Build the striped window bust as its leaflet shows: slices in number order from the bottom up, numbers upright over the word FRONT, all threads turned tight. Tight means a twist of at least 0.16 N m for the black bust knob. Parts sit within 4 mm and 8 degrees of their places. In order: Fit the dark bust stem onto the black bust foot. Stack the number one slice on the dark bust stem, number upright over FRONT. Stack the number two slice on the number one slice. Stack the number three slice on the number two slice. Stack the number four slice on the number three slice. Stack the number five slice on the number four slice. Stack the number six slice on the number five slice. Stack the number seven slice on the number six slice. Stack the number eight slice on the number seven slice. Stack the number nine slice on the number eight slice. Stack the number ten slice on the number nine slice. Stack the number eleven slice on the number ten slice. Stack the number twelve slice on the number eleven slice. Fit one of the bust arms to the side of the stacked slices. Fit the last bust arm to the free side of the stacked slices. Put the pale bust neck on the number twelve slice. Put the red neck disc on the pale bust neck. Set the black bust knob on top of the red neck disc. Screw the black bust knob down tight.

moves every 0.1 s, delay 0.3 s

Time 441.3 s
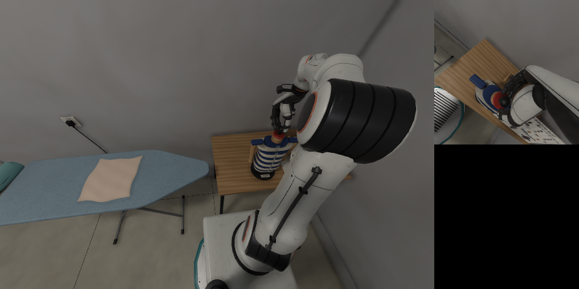C550 R582627379516590459476544587040t521536677i534597678m508597678r486557594l470556585e544534285

R498499494499455500500
R499499494499455500500
R499499494499454501500
R500500494498454500500
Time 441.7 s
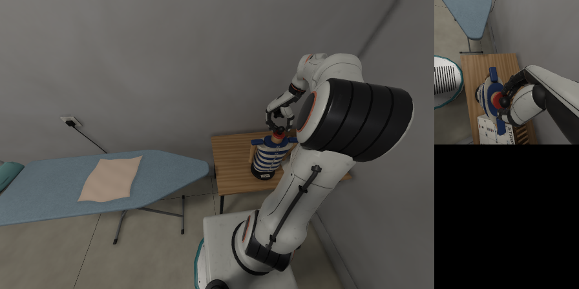C550 R582627379538590479426544552040t521536677i534597678m508597678r486557594l470556585e545535286

R501500494498457500500
R502500496498466500500
R501500498498482500500
R500500499
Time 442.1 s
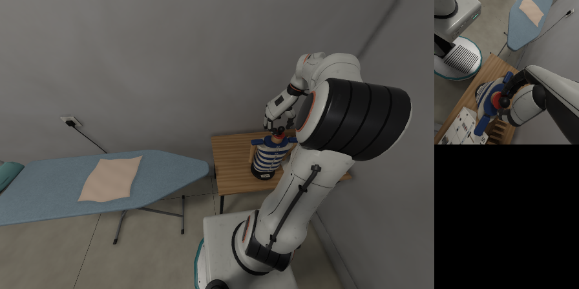C550 R582627378543590510411544491040t521536677i534597678m508597678r486557594l470556585e544535286

hold
hold
Rt500504500i500495500m500496500
Rt500505500i500494500m500495500
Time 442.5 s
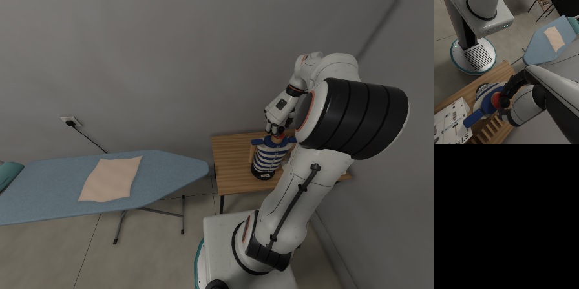C550 R582627378538590522418544462040t521536677i534597678m508597678r486557594l470556585e544535287

Rt500505500i500493500m501494500
Rt500505500i500494500m501494500
Rt500504500
Rt500501499m500499499
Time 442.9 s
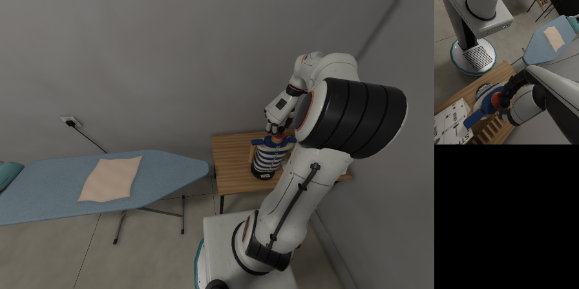C550 R582627378538590521418544463033t521539677i534593678m508593678r486557594l470556585e545535287

Rt500504498i499498499m499498498r500500498l500500499
Rt501508498i499497499m499496498r500500496l501500496
Rt501509498i499496498m500495498r500500496l501501496
Rt501507499i500498499m500496499r500500496l501501496
R499499499501502500500t500506499r500500496l501501496
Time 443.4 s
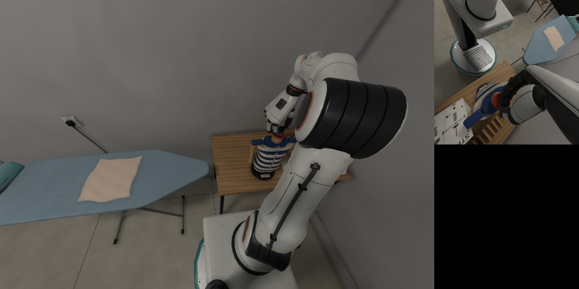C550 R582627378538590521418544463026t521542676i534587678m509590678r486557593l470556584e545535287

R499499500501508500500r500500496
R498499501500518500500r500501496l500501497
R498499503500532501500r499501496l500501497
R498499504501543501500t501507498r499501496l500501497
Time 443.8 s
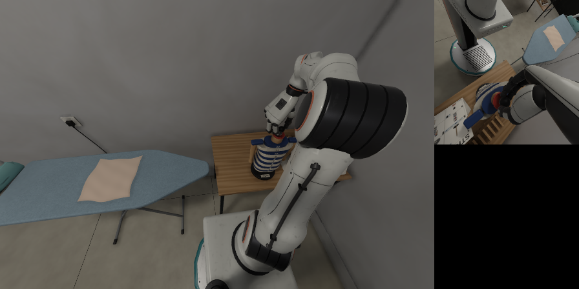C550 R582627378539590521418544464024t521542676i534586677m509590678r486557588l470557579e545535287

R499499504501547500500t502508498i499497499m500495498l500501497
R499499504501547500500t502509498r500502498
R500499504502545500500m500494498r500502498l500501498
R502499503502546500500
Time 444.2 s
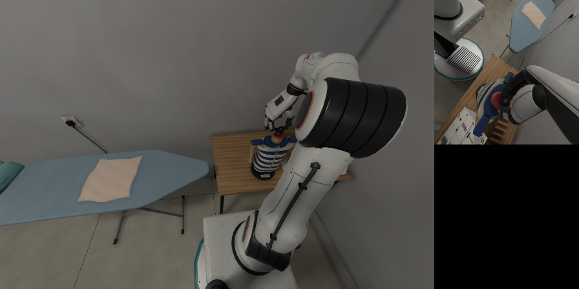C550 R582627378544590501410543503024t521543676i534586677m509590678r486558583l470558575e545535287

R502499503502545500500r499502498
R503499502501544500500
R504499502501544499500
R504500501501544499500
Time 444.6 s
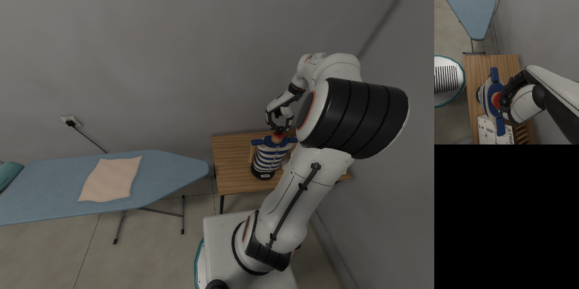C550 R581627379534590472434544561024t521543676i533586677m509590678r486560580l469559572e545535287

R504499500501544499500
R505499499501543499500
R505499498501544499500
R505499497500545499500
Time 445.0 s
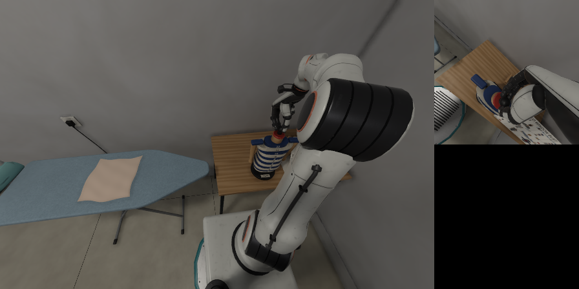C550 R582627380509590457487544589023t521543676i533586677m509590678r485561579l469559572e545534285

R505500497500546499500
R504500496500547499500
R503500495499548499500
R503500494499549500500
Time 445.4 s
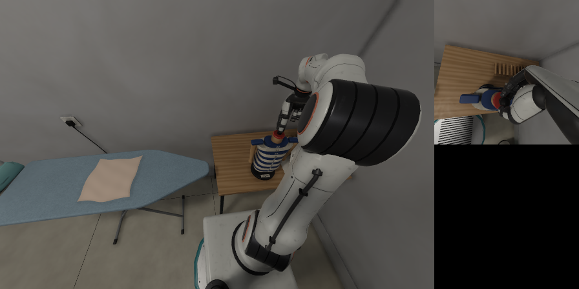C550 R582627380480590461546544577023t521544676i533586677m509590678r485561579l469559572e544534283

R502500493499550500500
R501500493499550500500
R500500493498552500500
R498500492498554501500
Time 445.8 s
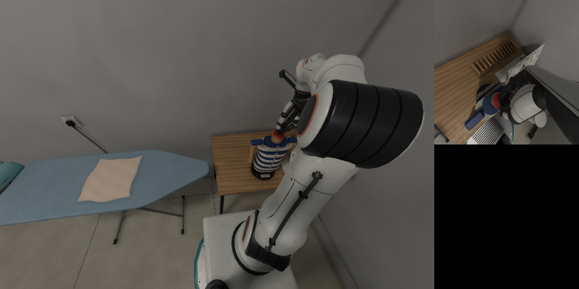C550 R583627380459590485586544526023t521544676i533586677m509590678r485561579l469559572e543533282

R497500492499555501500
R496500493499554501500
R495500494499554502500
R494500495499554502500t499508498
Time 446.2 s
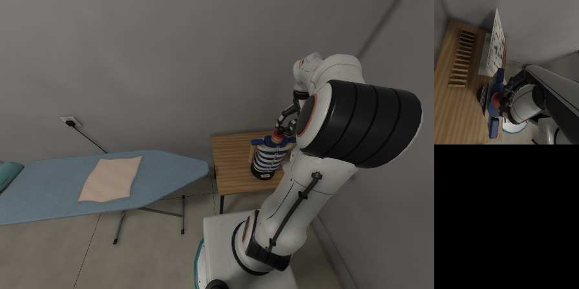C550 R584627379460590519579544457023t522544676i533586677m509590678r485561579l469559572e543533282

R494500496499552502500
R493500497500551502500
R493500499500550502500
R494500500500545502500
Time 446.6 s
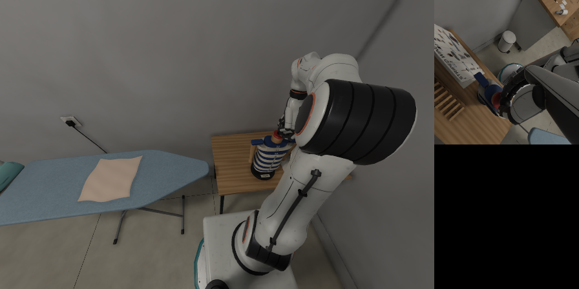C550 R583627378487590542521544413024t522543676i533586677m509590678r485561579l469559572e543534284

R495500500500539501500
R496500500501525501500
R498499499501510501500
hold
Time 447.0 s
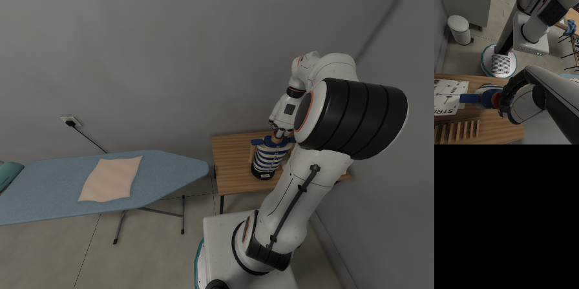C550 R583628378519590539456544422023t521543676i533586677m509590678r485561579l469559572e544535287

Ri500498500
Rt500507498m500495498
Rt500503499i500499500m500498499
Rt500499500i500500499m500501500
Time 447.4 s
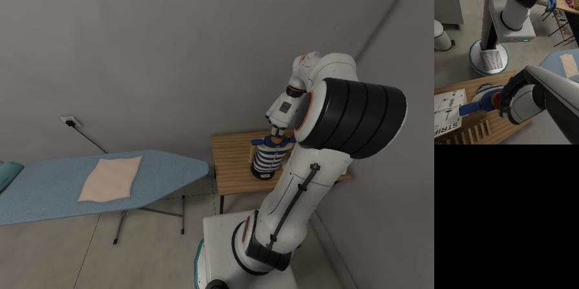C550 R582628378528590534438543435023t521543676i533586677m509589678r485561579l469559572e544535287

Ri500502500
Rt500499500i500502500m500502500
Rt500498500i500503500m500503500
Rt500496500i500505500m500505500r500500501l500500501
Rt500494500i500508500m500506500r500499502l500499502
Rt500497500r500497509l501497507
Ri500504501r500498506l501498505
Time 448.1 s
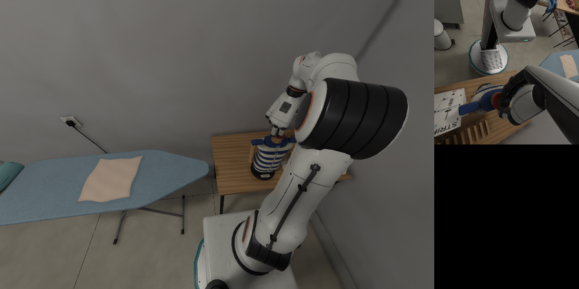C550 R582627378527590534439543434029t521540677i534588677m509592678r485561579l469559572e544535287

R500500499500499500500l501498507
R501500499500494500500r500498505l501499506
R502499499500487500500
R503499498500472500500r500499504
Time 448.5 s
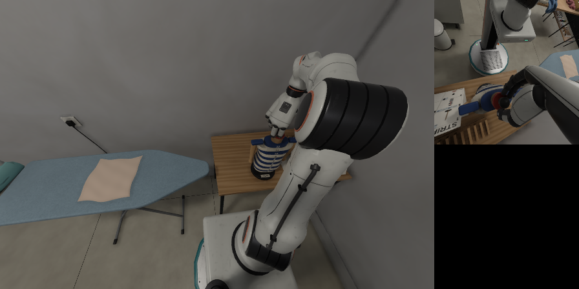C550 R582627378527590534439544434040t521536677i534596678m509597678r486558586l469557578e544535287

R505499498500458500500r500500503l501500501
R506500499500450499500r500501502
R506500500500448499500r500501502
R505499502499446499500
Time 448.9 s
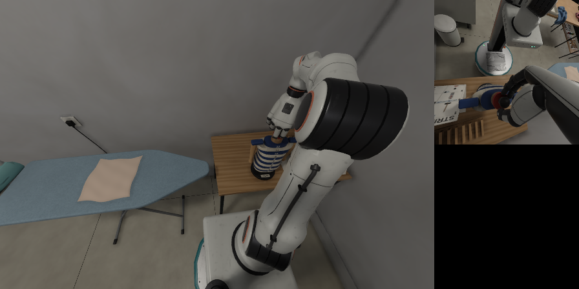C550 R583627378518590540455544422040t521536677i534597678m509597678r486556591l469556584e544535286

R505499503499446499500
R505499504500444498500
R504499505501444498500
R502499505500445499500
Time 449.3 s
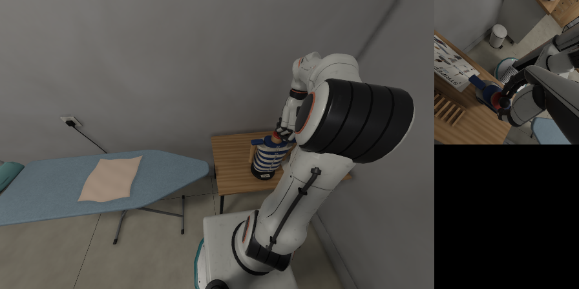C550 R583628378484590541524544413040t521536677i534597678m509597678r486557594l470556584e543534285

R500500506500446499500
R499499506501447499500
R498499505501448499500
R497499504501450499500
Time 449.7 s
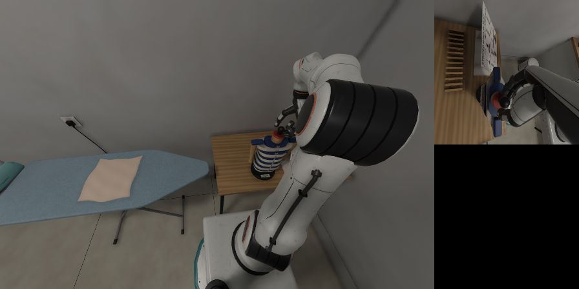C550 R583628379458590515581544461040t521536677i534597678m509597678r486557594l470556584e543534284

R496499504502451499500
R495499503502453500500
R495499502501455500500
R496500501501461500500
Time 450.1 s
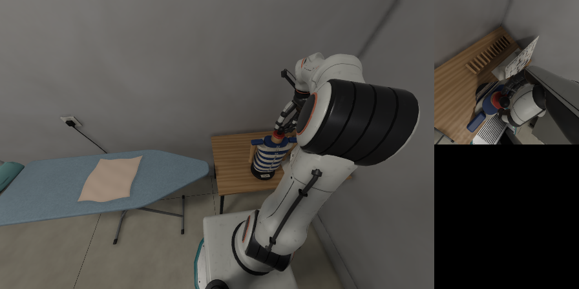C550 R583628380460589480584545531040t521536677i534597678m509597678r486557594l470556584e544534284

R497499500502476500500
hold
hold
hold
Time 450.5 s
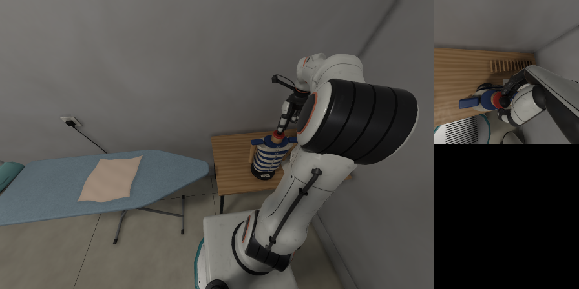C550 R582628380481589459546545577040t521536677i534597678m509598678r486557594l470556584e544534284

Rt500502500i500497500m500498500
Rt500508500i500494500m500492500
Rt500505500i500494500m500495500
Rt500504500i500494500m500495500
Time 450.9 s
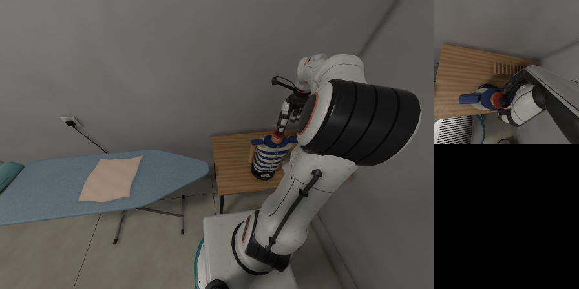C550 R582627380484590459541543580040t521536677i534597678m509597678r486557594l470556584e544534283

Rt500504500i500496500m500499500
hold
Rt500500499i500498499m500498499
Rt500503499i499496499m499496499r500500498l500500498
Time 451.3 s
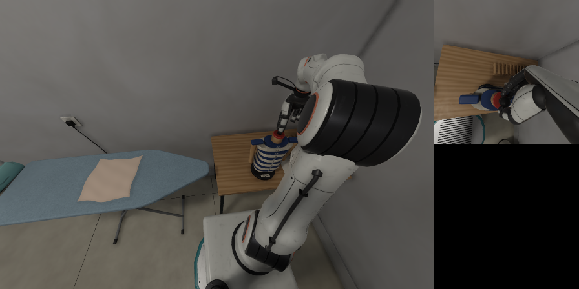C550 R582627380484590460541543580028t521542677i534590678m509592678r486557594l470556584e544534283

Rt501506498m499495498r500500496l501500496
Rr500500496
Ri500496499r500500496l501501496
R501499499500506500500r500500496l501501496
R501499499500514500500t500506499r500501496
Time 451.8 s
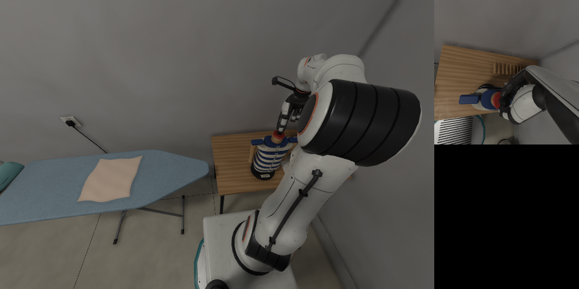C550 R582628380484590460541543580024t521543676i533587678m509590678r486557592l470556582e544534283

R503499498500528500500r500501496l500501497
R504499497500540500500i499497499r500501496l500501497
R504499495500547500500
R504499494500549500500r499501497l500501497
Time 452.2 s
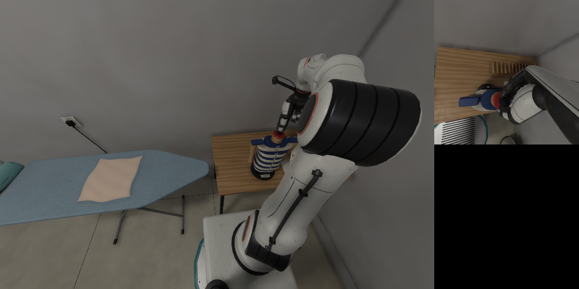C550 R582628380479590462549544576024t521543676i534586678m508590678r486557586l470557577e544534283

R503499494499550500500
R502500493499551500500i499496499r500502498l500501498
R500500493499552500500
R499499493499554501500r500502498
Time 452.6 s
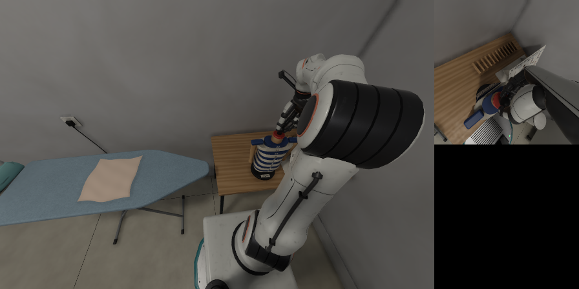C550 R583628380459590484585544529023t521544676i534587678m508590678r486558582l470558574e543533282

R498500493499555501500
R497500493499554501500
R496499494499555501500
R495499495499554501500
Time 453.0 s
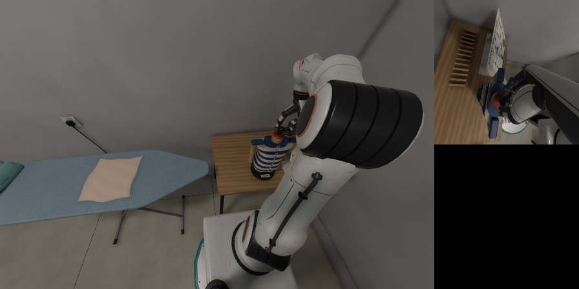C550 R583628379460590519579544458024t521544676i534587678m508590677r486560580l469559572e543533282

R494500496499553502500
R494500498500551502500
R495500499500549502500t504507498m501498500r499501500
R494500499500545502500
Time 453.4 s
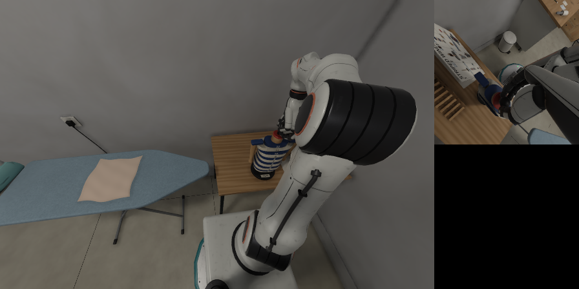C550 R583627378487590542522544413024t520543676i534586678m508590677r486560579l469559572e543534284

R495500500500540501500
R497500500501524501500
R499499499501508501500
hold
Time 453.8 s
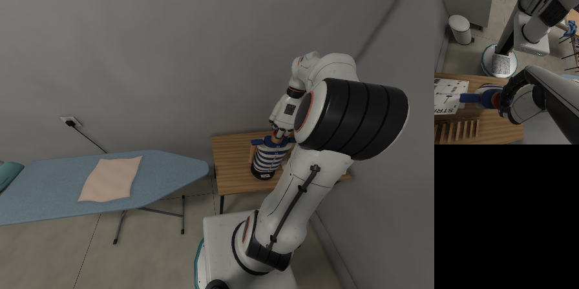C550 R583628378519590539456544421024t521543676i534586678m509590678r486561580l469559572e544535286

hold
Rt501506499i499498499
Rt500502500i500499500m500499500
Rt500499500i500501500m500501500
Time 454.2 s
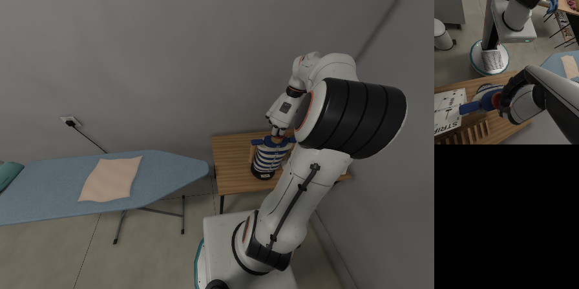C550 R582628378527590534440544433024t521543676i534586678m510590678r485561580l469559572e544535287

Rt500499500i500501500
Rt500498500i500502500m500502500
Rt500498500i500503500m500503500
Rt500495500i500506500m500505500r500499501l500499501
Rt500493500i500511500m500507500r500499502l500498505
Rt500495500r500497509
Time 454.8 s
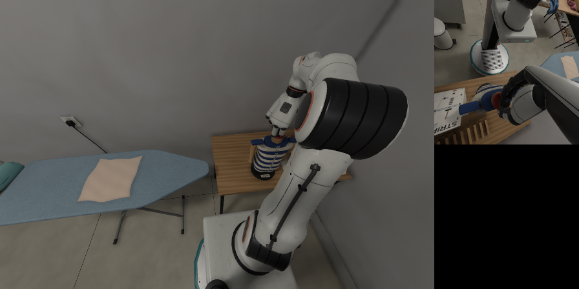C550 R582628378527590535440544433028t521540677i534588678m510592678r485561580l469559572e544535287

Rr500498506l501498508
Rl501500505
Rm499500500r500500503l500501504
R500500499500499500500l501500502
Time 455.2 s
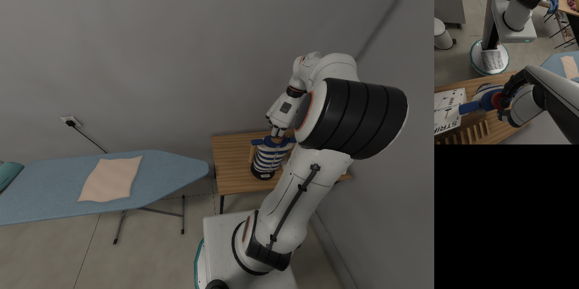C550 R582628378527590535440544433044t521534677i534599678m510599678r486558586l469557577e544535287

R500500501497493501500r500500503l501500502
R501500502493487502500r500500503
R503500503488483504500r500500503l500499502
R503500504484480506500
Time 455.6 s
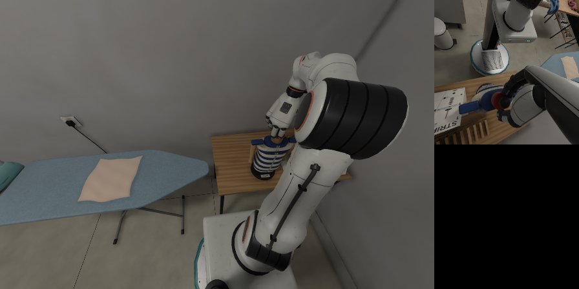C550 R582628378526590535441543432044t521534677i534599678m509599678r486558590l469557582e544535287

R503500505481479507500r500499502l501499501
R503501505480480506500
R502501504483484505500r500500501
R500501503488489503500
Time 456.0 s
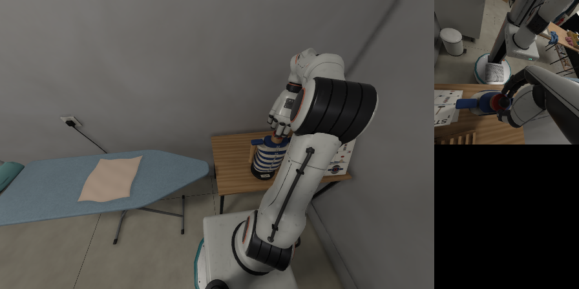C550 R583628378510597522460524411045t521533677i534599678m509599678r486558593l469556585e548540298

R499501501493494501500
R499501500496497499500
hold
hold
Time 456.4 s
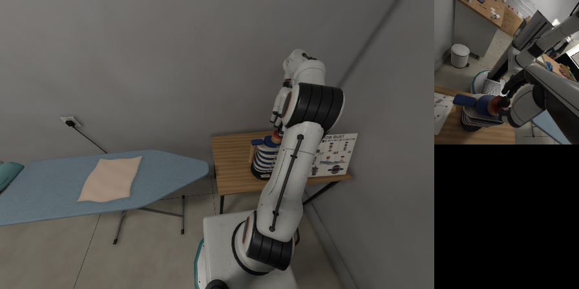C550 R583628379499600502480502402045t521533677i534599678m509599678r486557594l470555585e552550313

hold
Rt501502500i500497500m500497500
Rt501505500i500495500m500494500
Ri500495500
Rt500504500i500495500m500494500
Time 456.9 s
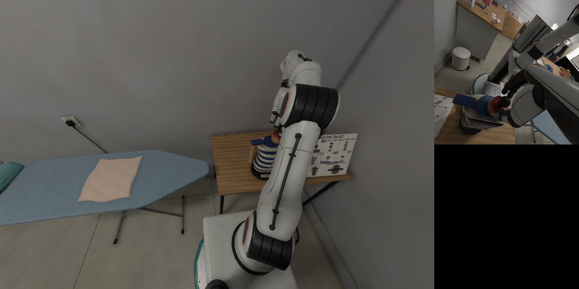C550 R583628379500600500481500402044t521534677i534599678m509599678r486557594l470555585e551551315

Rt500504500i500495500m500494500
Ri500495500m500494500
Rt500504500i500494500m500499499
Rt500504500i500494500
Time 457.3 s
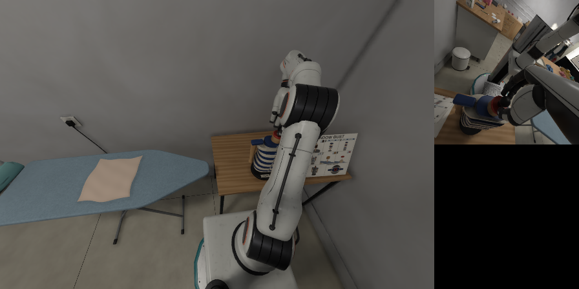C550 R583628379500600500481500402032t522539677i534593678m509592678r486557594l470555585e551551315

Rt499500500i500499500m500498499
Rt501510497i499495498m500491498r500500498l500500498
Rt502522493i498489496m500486495r500500496l500500496
Rt503528491i497486495m499484494r500500496l501501496
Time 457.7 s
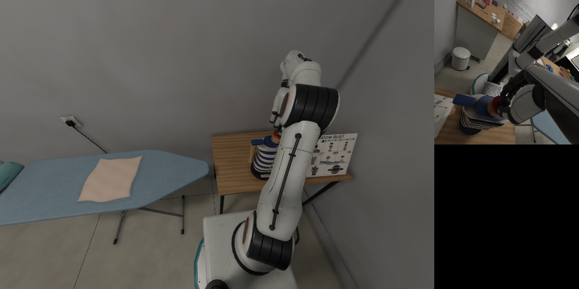C550 R583628379500600500481500402026t522542677i534588679m509590678r486557594l470555585e551551315

Rr500500496l501501496
Rt503528490i497485495m499484493r500500496l501501496
Rt503531489i498484494m500483493r500501496
Rr500501496l500501497
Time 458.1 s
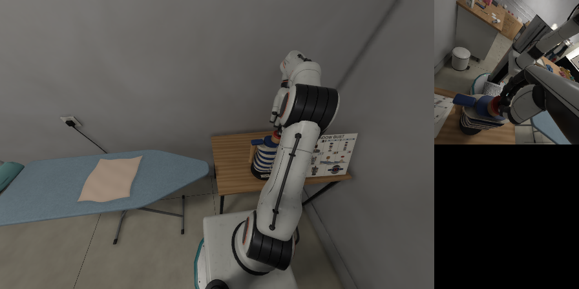C550 R583629379500600500481500402022t522544676i534587678m508588678r486557590l470556581e552551315

Rr500501496l500501497
Rr500501496l500501497
hold
Rr499501497l500501498
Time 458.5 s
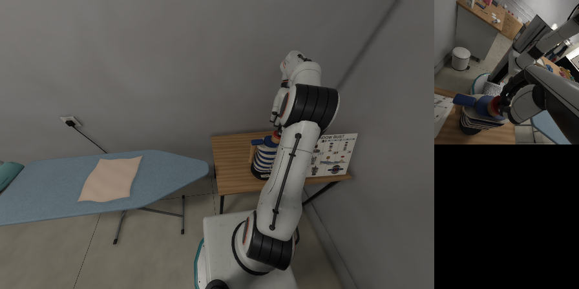C550 R583629379500600500481500402021t522545676i534586678m509587678r486558585l470557576e551551315

R500497499500501500500
R500497498500506500500r499502498
R500498498500513500500
R500498498501517500500
